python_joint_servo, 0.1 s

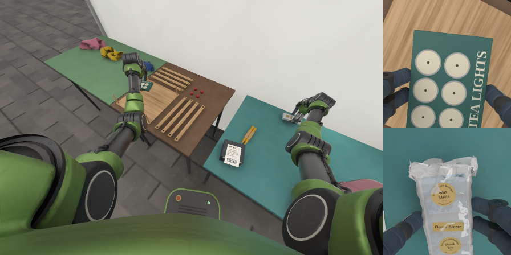R joints 33 52 39 13 -53 160, 709 -603 844, 1 -1 -100, -96 30 -1, 47, tips 0 -32 145, 12 32 146, -12 32 146. L joints 16 49 64 4 -70 154, 773 446 955, 2 24 -97, 100 -9 0, 75, tips 0 47 146, 12 -45 147, -12 -45 147. Torso joints 558. Base. Camera 105 8 1549, 52 7 -85, 14 -99 0
right.servo_j([0.574, 0.908, 0.688, 0.221, -0.917, 2.794])
right.gripper.move(0.047)
right.move_thumb(0.000, -0.032, 0.145)
right.move_index(0.012, 0.032, 0.146)
right.move_middle(-0.012, 0.032, 0.146)
left.servo_j([0.284, 0.848, 1.110, 0.072, -1.223, 2.681])
left.gripper.move(0.075)
left.move_thumb(0.000, 0.047, 0.146)
left.move_index(0.012, -0.045, 0.147)
left.move_middle(-0.012, -0.045, 0.147)
torso.move(0.558)
base.move(0.000, 0.000, 0.000)

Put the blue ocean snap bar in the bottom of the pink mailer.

right.servo_j([0.574, 0.899, 0.781, 0.208, -1.001, 2.817])
right.gripper.move(0.032)
right.move_thumb(0.000, -0.023, 0.144)
right.move_index(0.012, 0.024, 0.145)
right.move_middle(-0.012, 0.026, 0.145)
left.gripper.move(0.060)
left.move_thumb(0.000, 0.038, 0.145)
left.move_index(0.012, -0.038, 0.147)
left.move_middle(-0.012, -0.036, 0.147)
